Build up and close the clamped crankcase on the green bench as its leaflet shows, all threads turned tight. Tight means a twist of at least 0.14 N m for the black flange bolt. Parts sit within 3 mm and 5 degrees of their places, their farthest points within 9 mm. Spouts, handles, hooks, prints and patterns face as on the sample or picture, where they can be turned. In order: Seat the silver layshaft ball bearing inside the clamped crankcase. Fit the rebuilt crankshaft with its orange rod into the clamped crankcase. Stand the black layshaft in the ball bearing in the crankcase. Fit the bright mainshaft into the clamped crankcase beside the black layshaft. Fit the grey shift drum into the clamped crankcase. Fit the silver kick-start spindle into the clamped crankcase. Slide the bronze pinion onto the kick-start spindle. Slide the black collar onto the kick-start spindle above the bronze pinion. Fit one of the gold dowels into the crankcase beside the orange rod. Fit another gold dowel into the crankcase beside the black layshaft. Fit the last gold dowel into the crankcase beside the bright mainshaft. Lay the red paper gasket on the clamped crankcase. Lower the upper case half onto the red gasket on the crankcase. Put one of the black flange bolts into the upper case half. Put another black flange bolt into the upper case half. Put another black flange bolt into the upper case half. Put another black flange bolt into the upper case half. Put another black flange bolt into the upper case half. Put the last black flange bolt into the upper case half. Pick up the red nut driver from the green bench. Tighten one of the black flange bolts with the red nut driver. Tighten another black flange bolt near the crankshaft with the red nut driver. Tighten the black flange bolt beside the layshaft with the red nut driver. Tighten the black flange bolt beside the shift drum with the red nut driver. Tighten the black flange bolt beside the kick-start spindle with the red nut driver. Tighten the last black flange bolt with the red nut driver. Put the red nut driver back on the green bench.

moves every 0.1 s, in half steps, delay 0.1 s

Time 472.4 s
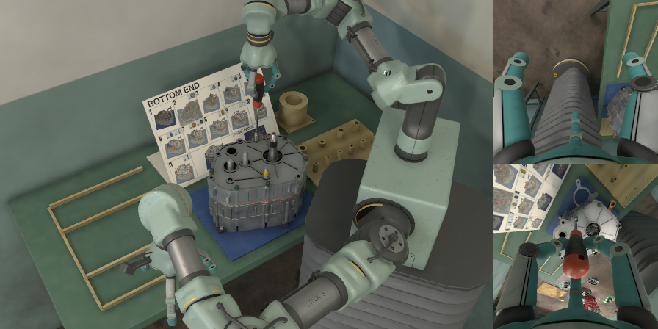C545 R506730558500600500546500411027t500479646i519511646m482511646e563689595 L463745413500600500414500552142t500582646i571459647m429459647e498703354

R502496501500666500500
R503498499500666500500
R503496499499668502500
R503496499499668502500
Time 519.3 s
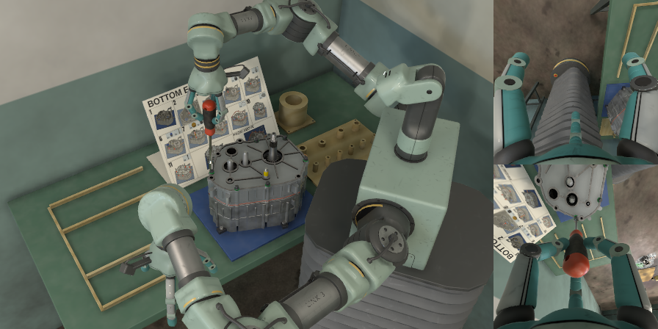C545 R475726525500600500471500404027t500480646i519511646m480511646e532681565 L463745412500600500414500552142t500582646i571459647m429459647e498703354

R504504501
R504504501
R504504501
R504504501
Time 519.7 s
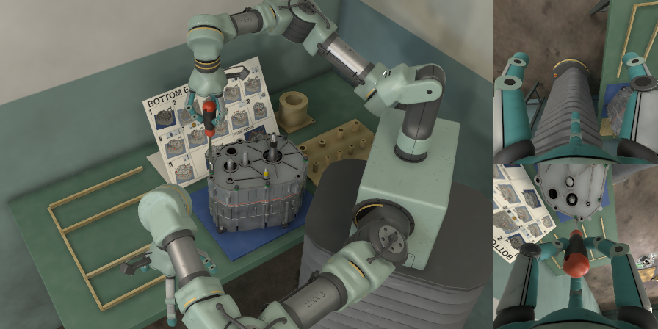C545 R475727525500600500471500404027t500480646i519511646m480511646e532682565 L463745413500600500414500552142t500582646i571459647m429459647e498703354

hold
R504502501500504500500
R504502501500514500500
R504502501500516500500
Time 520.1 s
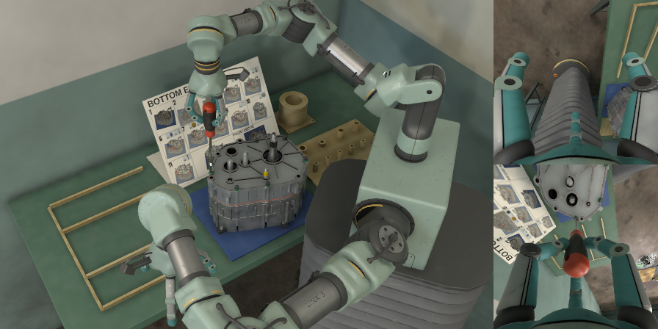C545 R475728525500600500470500405027t500480646i519511646m480511646e532682566 L463745412500600500414500552142t500582646i571459647m429459647e498703354

R504502501500496500500
R504504501500476500500
R504504501500480500500
R504506501500496500500
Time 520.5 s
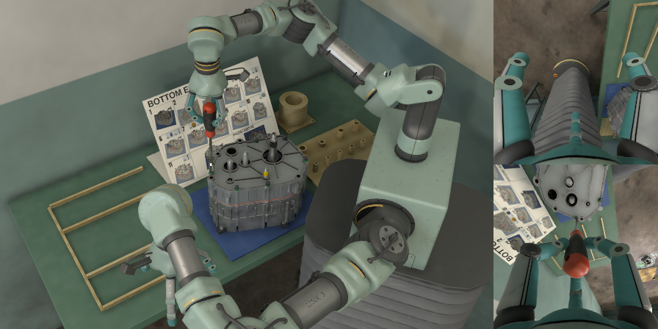C545 R475728525500600500472500404027t500480646i519511646m480511646e532682566 L463745412500600500414500552142t500582646i571459647m429459647e498703354

R504506501500506500500
hold
hold
hold
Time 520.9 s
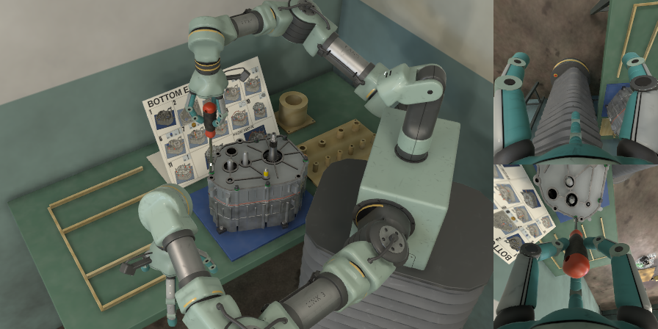C545 R475728525499600500470500404027t500480646i519511646m480511646e532682566 L463745412500600500414500552142t500582646i571459647m429459647e498703354

R503504503
R503500503
R503494503
R504488501
R504484501
R504484499
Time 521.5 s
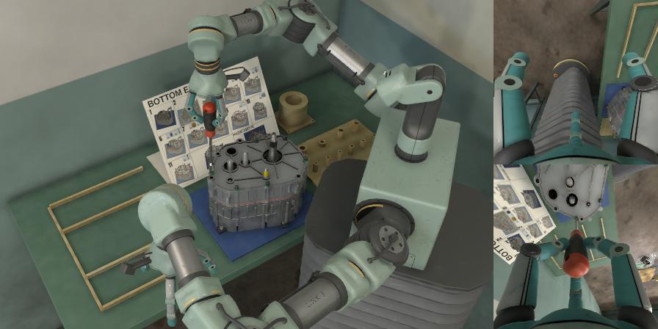C545 R475728525500600500470500404027t500480646i519511646m480511646e532682566 L463746413500600500414500552142t500582646i571459647m429459647e498703354

hold
R504492499t499506498i485496494m517495493
hold
hold
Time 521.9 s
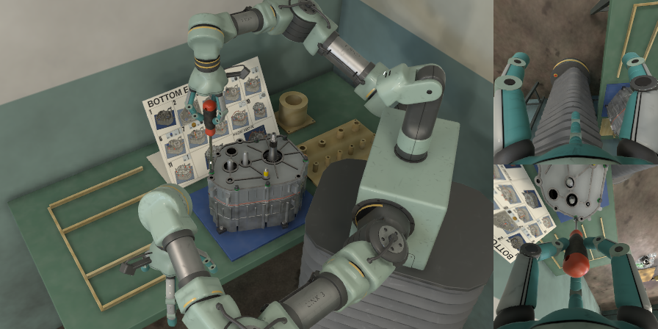C545 R475726525500600500471500404027t500480646i519511646m480511646e532681565 L463745412500600500414500552142t500582646i571459647m429459647e498703354

hold
hold
R504496501500488500500
R504498501500470500500
R504498501500438500500
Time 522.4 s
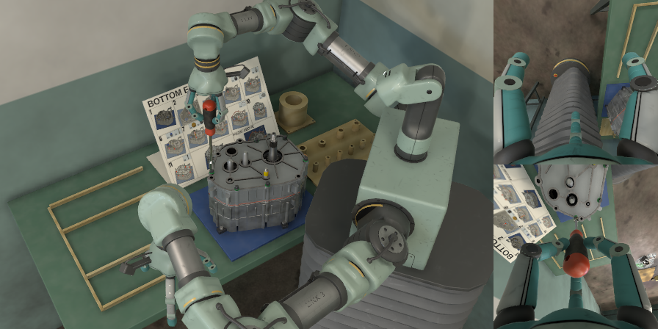C545 R475726525500600500473500404027t500480646i519511646m480512646e532681565 L463745413500600500414500552142t500582646i571459647m429459647e498703354

R504498501500408500500
R502496501500380500500
R502496501500364500500
R503496499500354500500
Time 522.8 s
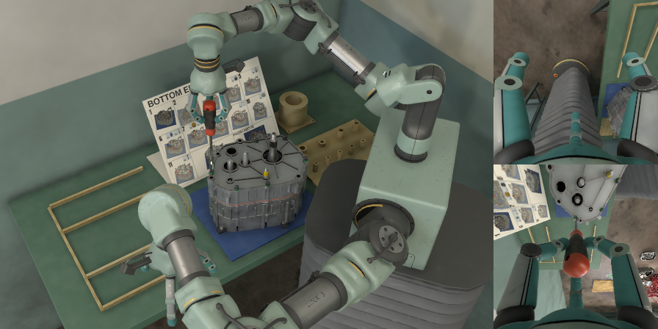C545 R475726525500600500521500402027t500480646i519511646m480512646e533679564 L463745413500600500414500552142t500582646i571459647m429459647e498703354

R504498499500350500500
R504498499500348500500
R504498501500348500500
R502498501500348500500
